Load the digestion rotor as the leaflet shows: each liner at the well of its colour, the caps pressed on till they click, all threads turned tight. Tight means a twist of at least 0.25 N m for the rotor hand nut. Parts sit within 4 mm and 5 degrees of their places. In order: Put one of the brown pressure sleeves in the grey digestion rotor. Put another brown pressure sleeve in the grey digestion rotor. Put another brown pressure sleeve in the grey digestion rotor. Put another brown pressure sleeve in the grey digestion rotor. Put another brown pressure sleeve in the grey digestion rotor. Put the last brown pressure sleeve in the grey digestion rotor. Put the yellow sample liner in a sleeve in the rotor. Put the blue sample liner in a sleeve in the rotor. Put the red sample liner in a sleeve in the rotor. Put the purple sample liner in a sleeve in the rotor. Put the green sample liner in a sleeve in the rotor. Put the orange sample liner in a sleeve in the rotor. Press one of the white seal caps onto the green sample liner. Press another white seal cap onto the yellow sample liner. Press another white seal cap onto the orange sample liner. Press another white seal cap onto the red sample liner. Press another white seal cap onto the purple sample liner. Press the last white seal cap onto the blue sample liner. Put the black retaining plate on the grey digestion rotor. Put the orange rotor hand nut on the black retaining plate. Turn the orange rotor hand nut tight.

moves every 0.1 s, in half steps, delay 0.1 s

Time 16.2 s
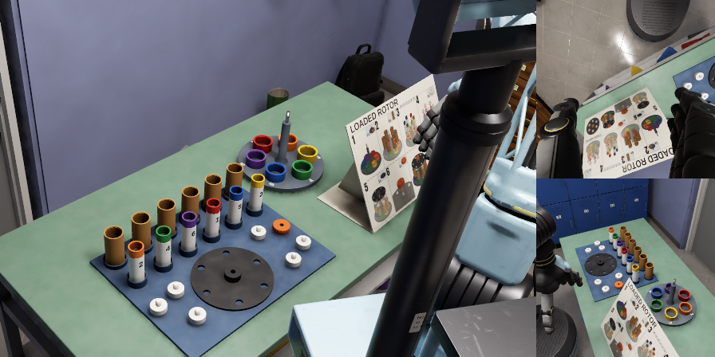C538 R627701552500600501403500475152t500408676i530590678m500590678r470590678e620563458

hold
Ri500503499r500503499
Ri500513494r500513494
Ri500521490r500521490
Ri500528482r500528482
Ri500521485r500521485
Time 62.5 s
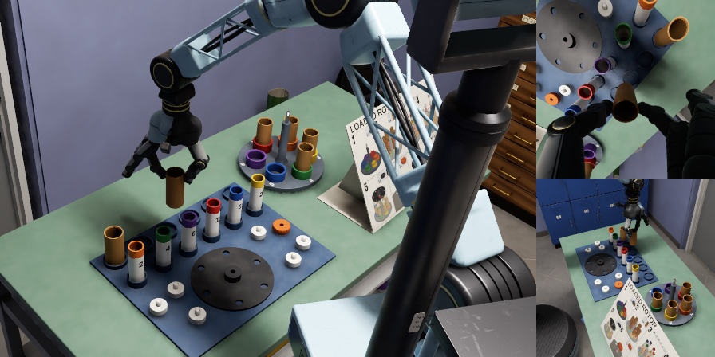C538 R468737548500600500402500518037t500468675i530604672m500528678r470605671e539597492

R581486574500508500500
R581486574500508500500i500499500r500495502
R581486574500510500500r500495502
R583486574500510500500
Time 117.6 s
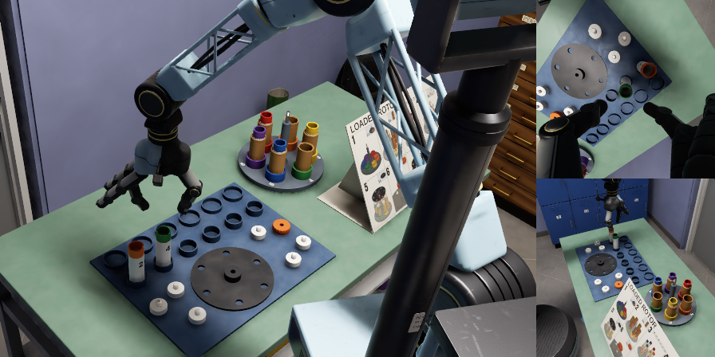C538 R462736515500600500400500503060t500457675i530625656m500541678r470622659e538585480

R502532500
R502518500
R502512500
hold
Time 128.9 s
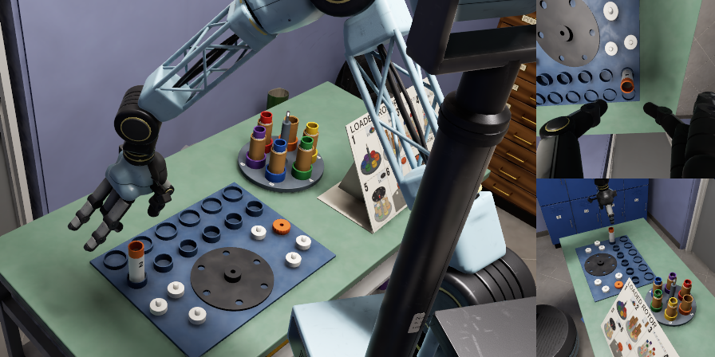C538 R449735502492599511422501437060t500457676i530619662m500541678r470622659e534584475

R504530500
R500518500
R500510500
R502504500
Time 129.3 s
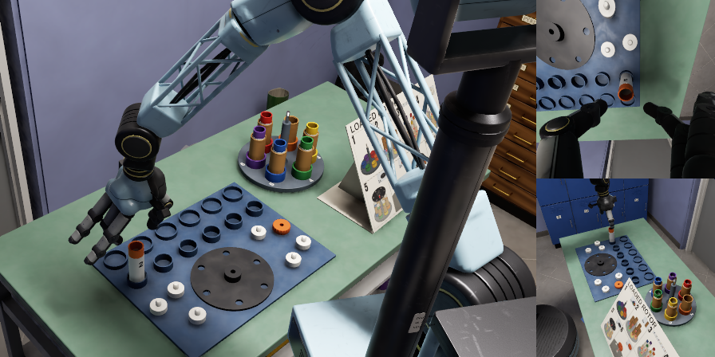C538 R449743502492599511422500437060t500457676i530619662m500541678r470622659e531588477

hold
hold
hold
R502510500t500504500m500496500r500502498
R502522500t500505500m500495500
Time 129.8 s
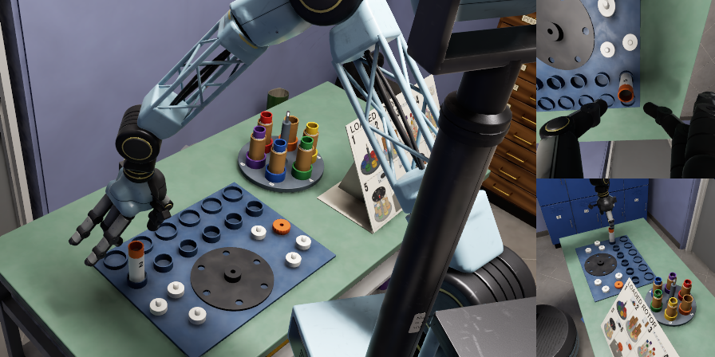C538 R450743502492599511422500437060t500457676i530619662m500541678r470622659e530588477

R502536500502500502500t500505500m500495500
R500540500t500505500m500495500
R500534498t500505500m500495500
R500526500t500505500m500495500
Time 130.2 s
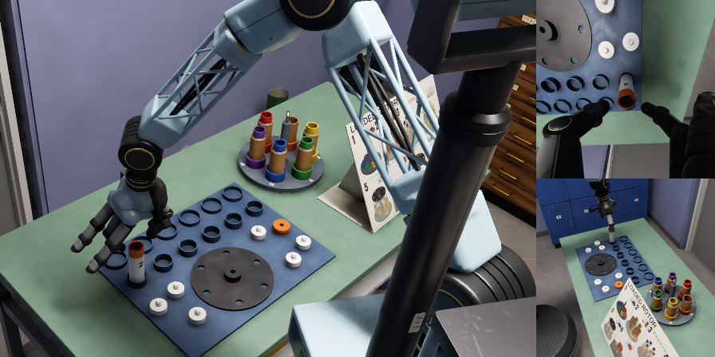C538 R450750502491599511422500437051t500462676i530619662m500536678r470621660e527591477

R502518500t500505500m500495500
R502512500t500505500m500495500
Rt500505500m500495500
Rt500505500m500495500
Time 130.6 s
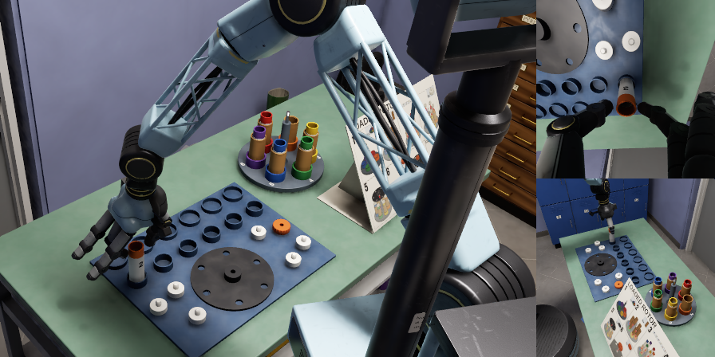C538 R450754502491599511422500437040t500467676i530619662m500530678r470621660e525594478

Rt500505500m500495500
Rt500505500m500495500
R500500500t500502500m500499500
Rt500505498i500505496m500492497r500502498
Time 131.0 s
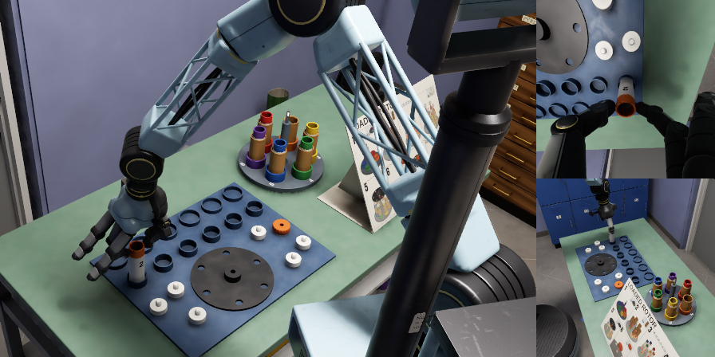C538 R450754502491599511422500437031t500472676i530619662m500526679r470621660e524594478

R500498500t500509497i500501499m500484494r500499501
R500486500t500513495i500497503m500478492r500495504
R500468500i500492506r500492506
R504440502t500513496i500492506r500491507
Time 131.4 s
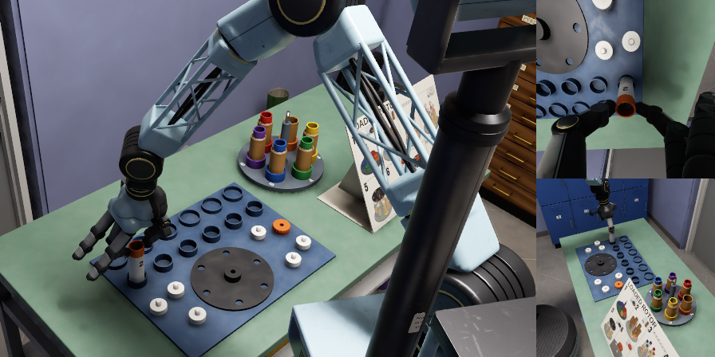C538 R450753502491599511422500437028t500473676i530618663m500524678r470619662e525593478

R509422511r500492506
R523416534498504500500i500493505r500492505
R537424558498508500500i500495503r500496502
R550442579498512500500
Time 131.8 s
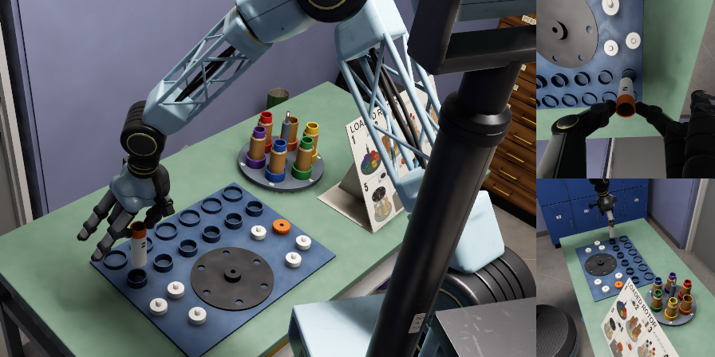C538 R452739505491599512422500438028t500473675i530610669m500524678r470609669e534585476

R556458588500514500500r500496502
R559472592500518500500i500497502r500493504
R559474594500522500500i500495503r500492504
R561474594500524500500
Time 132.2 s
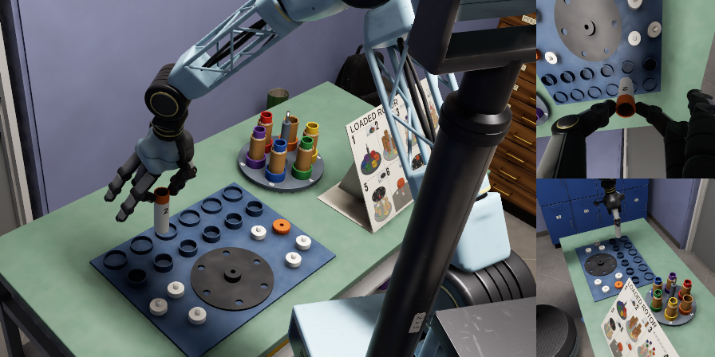C538 R463729522491599512416499446028t500473675i530606671m500524678r470604672e546582480

R561474594500526500500i500498501r500495502
R561474592500526500500i500499500r500495502
R559474592500524498500
R559474592500524498500i500498501
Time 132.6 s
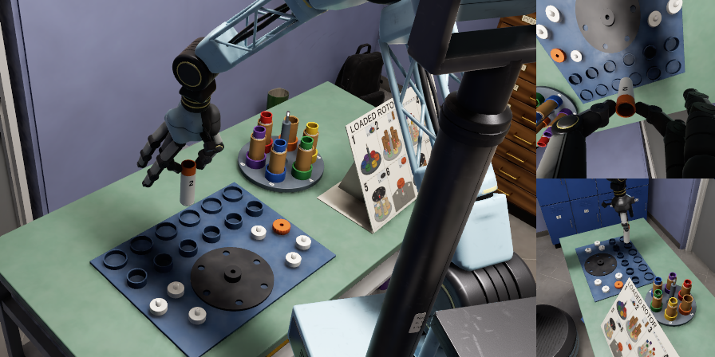C538 R475724542494599513407499462028t500473675i530602674m500524678r470597675e554581484

R559474592500526500500i500497501
R561474594500526500500
R559474594500524500500
R559474592502524500500i500496501
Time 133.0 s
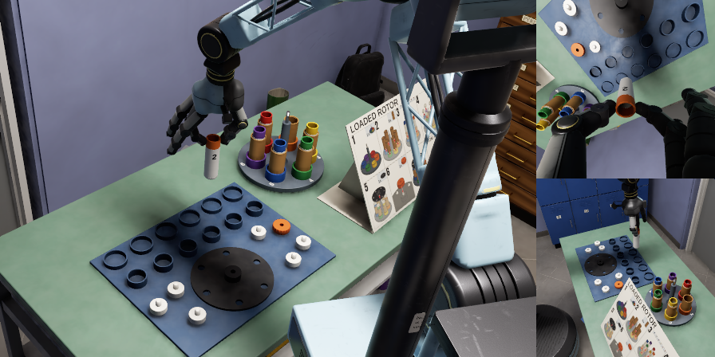C538 R488718562496599513402499480028t500473675i530599675m500524678r470595676e560583489

R559474592502524500500
R559474592502524500500
R559474594500526500500
R559476594500526500500
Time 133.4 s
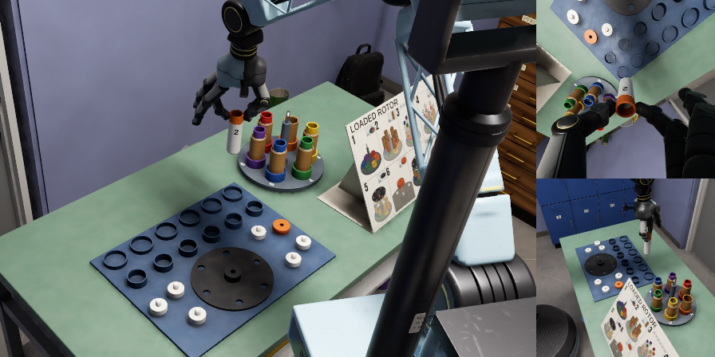C538 R500713582498599514400499497028t500473675i530595676m500524678r470595676e564587494

R559474594502524498500
R561474592502524498500
R559474592502524500500
R559476592500524500500
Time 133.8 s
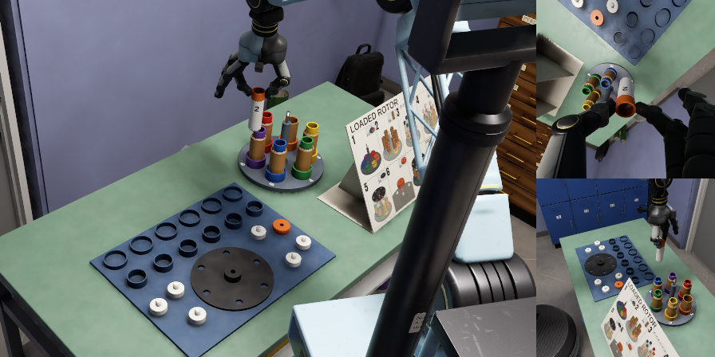C538 R513707602502599514401499515028t500473675i530594676m500524678r470595676e567593501

R559476592500524500500
R559474594502524500500
R559478594502522500500
R559492592502518498500
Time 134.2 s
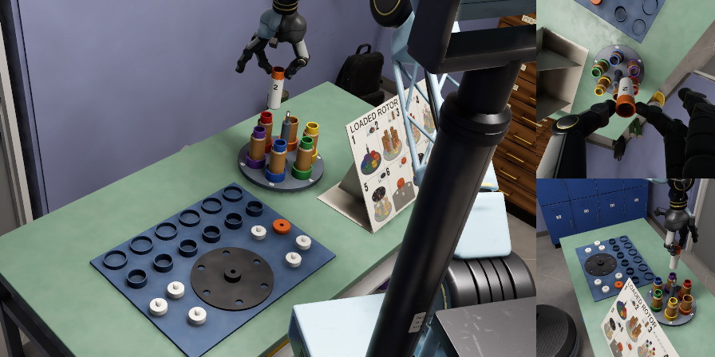C538 R525702621503599513405499533028t500473675i530594676m500524678r470595676e569604510

R556514588502514498500
R543548571502510500500
R533578551502508500500
R519586530
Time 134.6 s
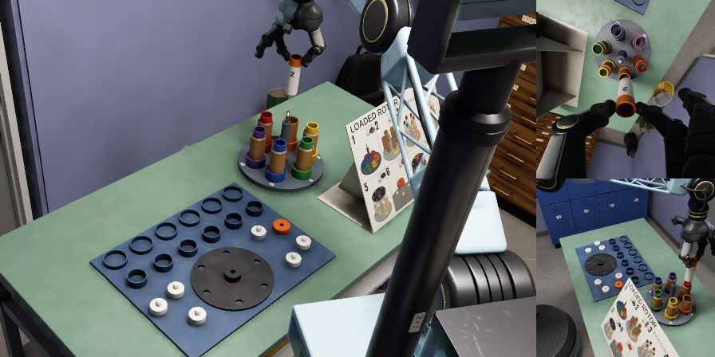C538 R536705639505599513410499543028t500473675i530594676m500524678r470595676e569624521

R505574513
R498550500
R498534496
R500520498
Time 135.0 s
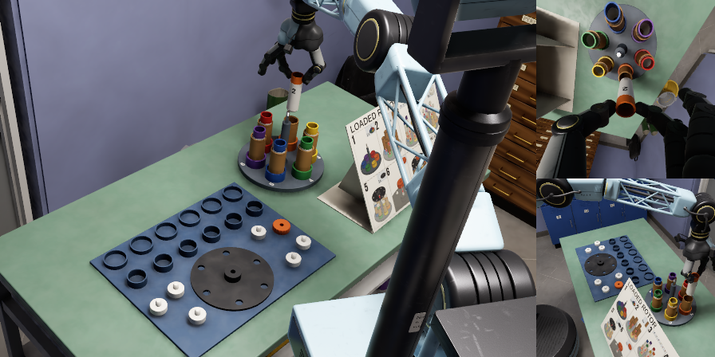C538 R539720643505599513411499545028t500473675i530594676m500524678r470595676e568633525

R500512500
R500504500
hold
hold
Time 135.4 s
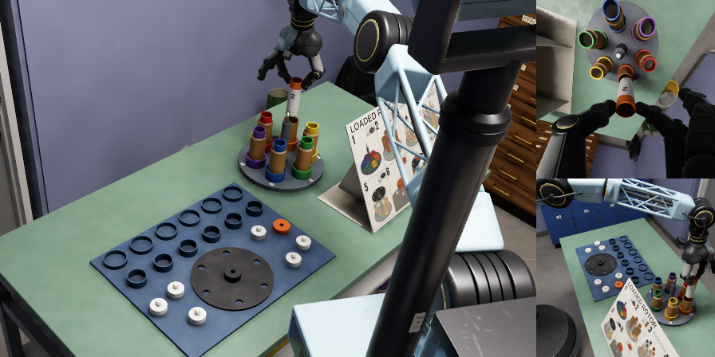C538 R539723643505599513410499545028t500473675i530594676m500524678r470595676e569634525

hold
R502508500
R504516500498500500500
R504522498
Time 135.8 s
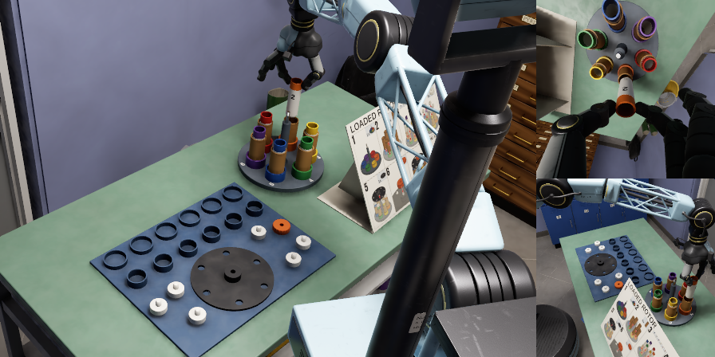C538 R539724643505599513410499545028t500473675i530594676m500524678r470595676e569634525

R502522500
R500522498
R500526500
R500538500
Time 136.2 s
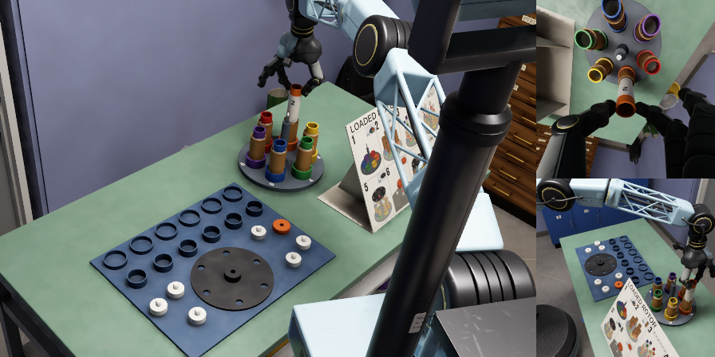C538 R539729643505599512410499545028t500473675i530594676m500524678r470595676e569637526

R500550500
R500564500
R500572500
R500566498
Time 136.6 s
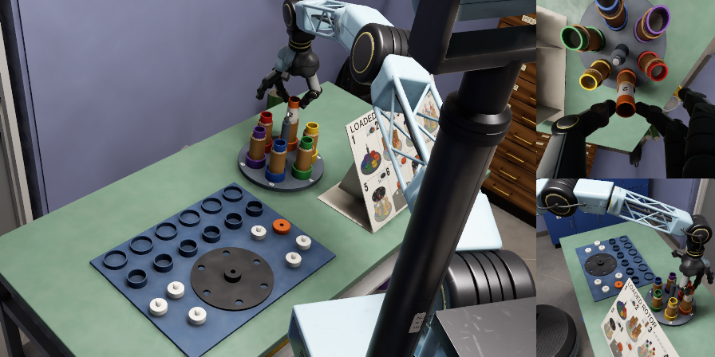C538 R539741643506599512411499545028t500473675i530594676m500524678r470595676e568641528

R500546500
R500528498
R500516500
hold
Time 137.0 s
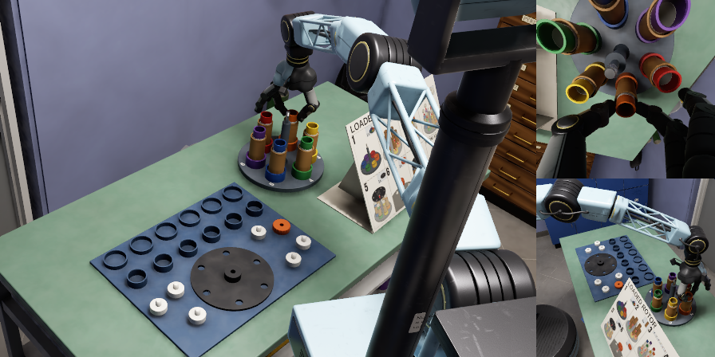C538 R539750643506599512411499545027t500473675i530594676m500524678r470595676e568647529

R502504500
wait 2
Rt500510497m500485495
R500502500t500503499m500495499
Rt500499500m500501500
R500500498
R500488498t500499500e510494503
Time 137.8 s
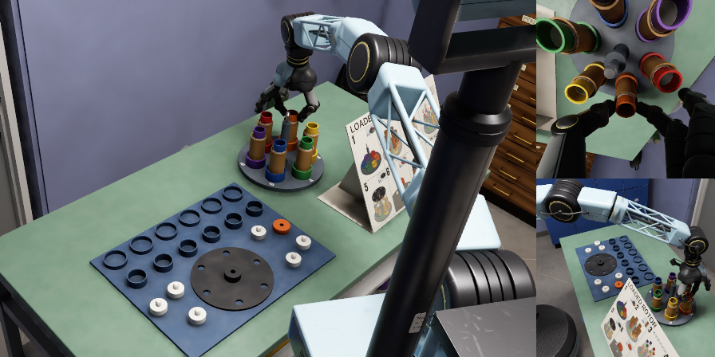C538 R539750643506599513410499545030t500472675i530594676m500526678r470595676e568647529

R500468498t500499500m500500499e510484501
R499440492t500497500i500502499m500503500r500502499e507458493
R492422479498498502500t500492500i500511495m500507500r500511494e504436482
R483434452498492502500t500489500i500516491m500510500r500517491e509410473
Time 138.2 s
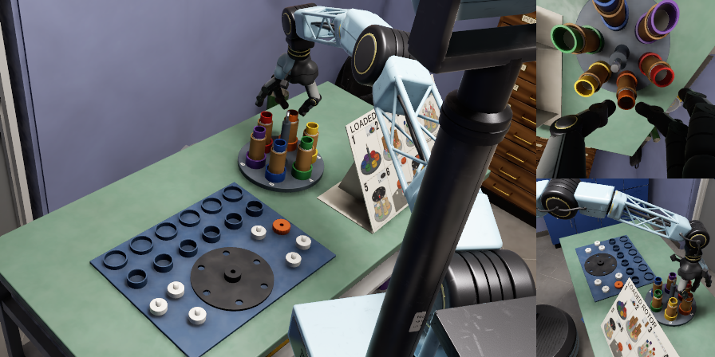C538 R539742642505599513410499544033t500471676i530595675m500527678r470595676e569643528

R475460429498486500500t500488500i500521488m500512500r500517490
R471482409496478500500t500489500i500519487m500511500r500515490
R468496398496470502500i500514490r500513490
R473510391494466501500i500508493r500510492
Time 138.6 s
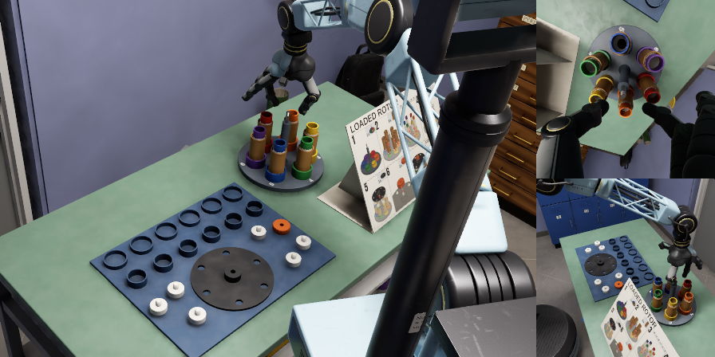C538 R533734626504599512406499533058t500458676i530618662m500540678r470615665e571622521

R481514388494466501500r500507495
R485516386492464501500i500503498r500504497
R493516385492464501500
R501516386492464499500
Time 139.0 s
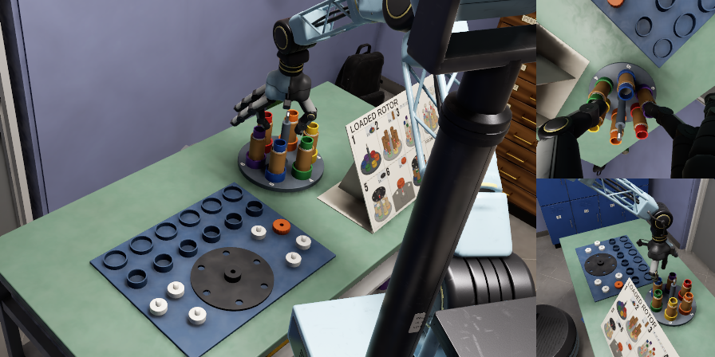C538 R529737602500600509400500507064t500455676i530625657m500542678r470624658e575606513

R507514384494464499500r500501499
R511514385494464499500
R519516387492466499500
R527516390492466499500
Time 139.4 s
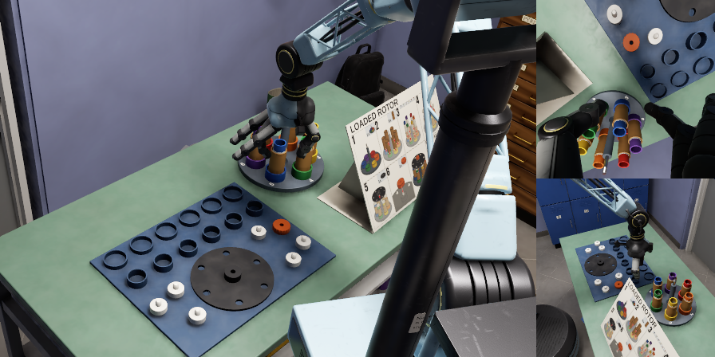C538 R531741578499600506402500481064t500455676i530625657m500543678r470624657e580595505

R533516391492464499500
R541516393494464497500
R546520398494466497500
R547536408494472499500
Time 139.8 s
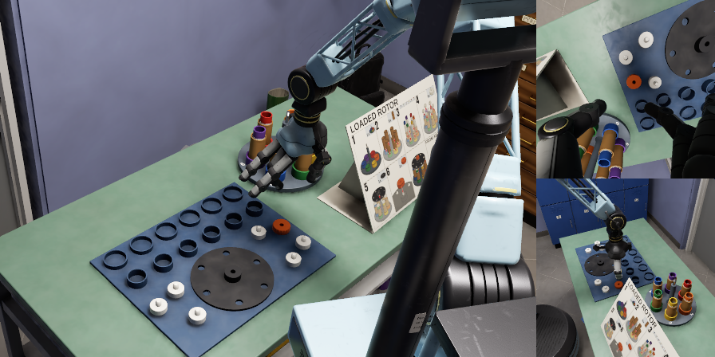C538 R539744555500600503410501456064t500455676i530625657m500543678r470625657e586587498

R542560420496480500500
R530574445496488500500
R513574471
R505560492
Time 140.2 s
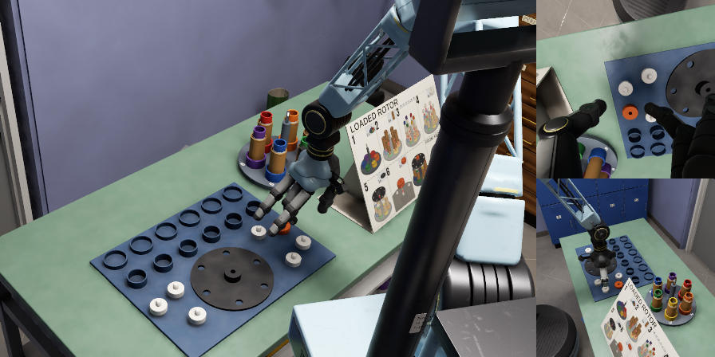C538 R546757541500600500417500445064t500455676i530625657m500543678r470625657e588587498

R500540500500500498500
R500524500
R498514498
R500508500
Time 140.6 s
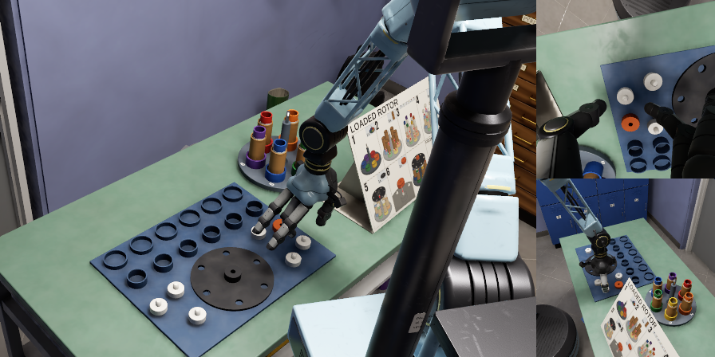C538 R547765540500600500417500445064t500455676i530625657m500543678r470625657e584592503

hold
hold
R502502500
R502512500t500504500m500496500
R502522500500500502500t500505500m500495500
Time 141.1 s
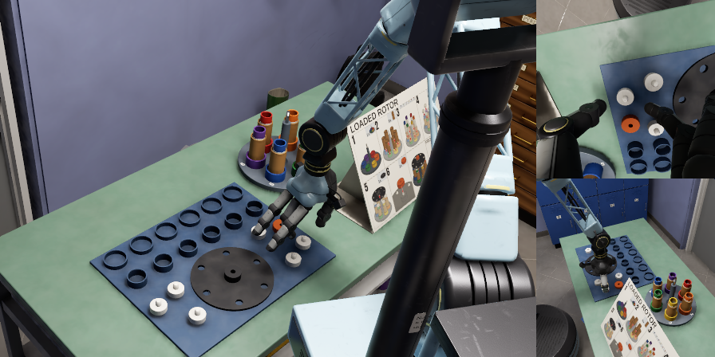C538 R547766541501600500417500445064t500455676i530625657m500543678r470625657e583593504

R500534502
R500542502t500505500m500495500
R500538500t500505500m500495500
R500528500t500505500
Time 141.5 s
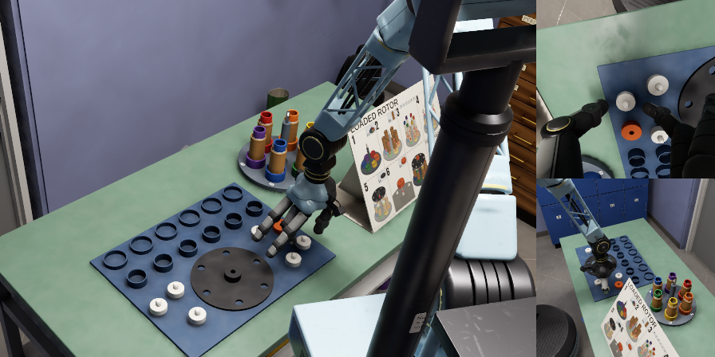C538 R547772541500600500417500445055t500460676i530625657m500538678r470625657e582598508

R500518500t500505500m500495500
R500512500t500505500m500496500
Rt500505500m500496500
Rt500505500m500496500
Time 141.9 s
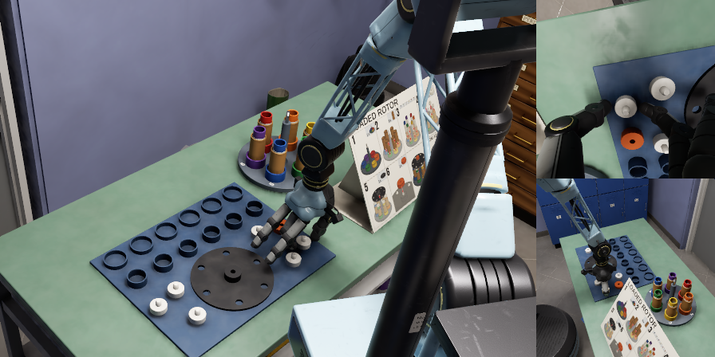C538 R547777541500600500417500445044t500465676i530625657m500532678r470625657e579601510

Rt500505500m500496500
Rt500505500m500496500
Rt500505500m500496500
Rt500501500m500499500
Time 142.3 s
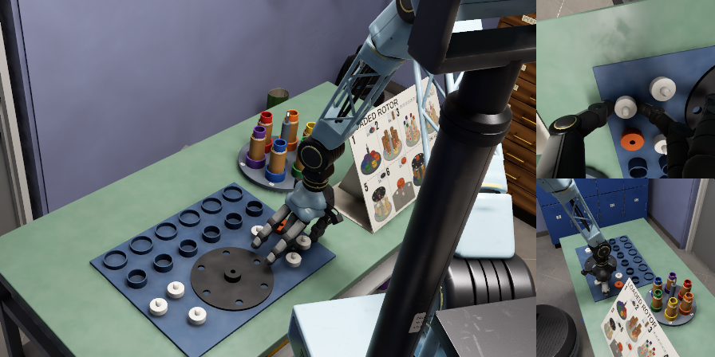C538 R547777541500600500417500445034t500470676i530625657m500528678r470625657e579601510

R500498500t500509497i500497502m500485495r500497503
R500486500t500519493i500494505m500470488r500493506
R500470500t500526490i500493506m500461482
R500444504t500525490i500492506r500492506
R497424512500496500500t500526490i500492506m500462483r500492506
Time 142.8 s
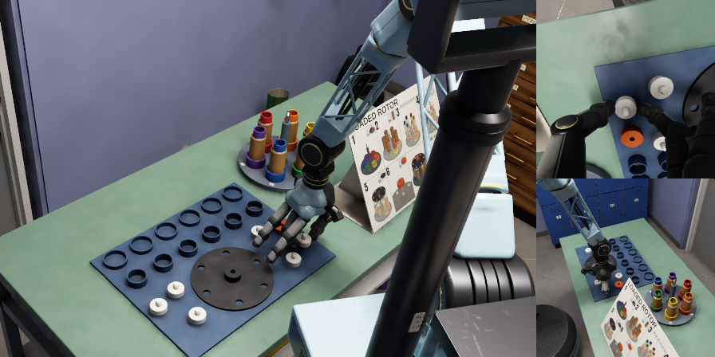C538 R547774541500600500417500445030t500472675i530620661m500526677r470619662e580599508

R487416533500490500500i500492506r500492506
R479418554500482500500i500492505r500492505
R470428575498474500500i500492505r500492505
R467440587498468502500i500492505r500492505
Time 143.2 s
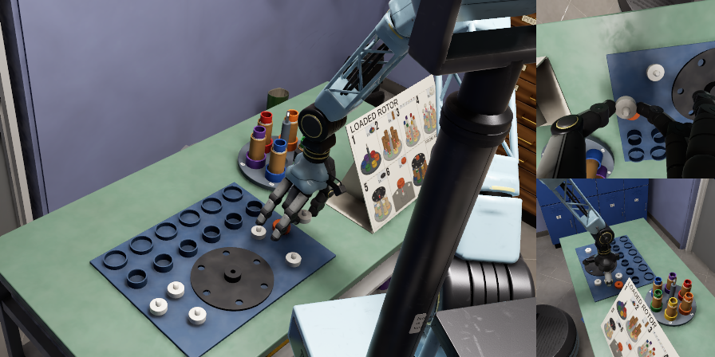C538 R544758547500600501421500439030t500473675i530611668m500526677r470611668e588591502

R467450595498466502500i500492505r500492505
R472456600500466500500i500492505r500492504
R482456601500466500500e525540533
R492456602500466502500
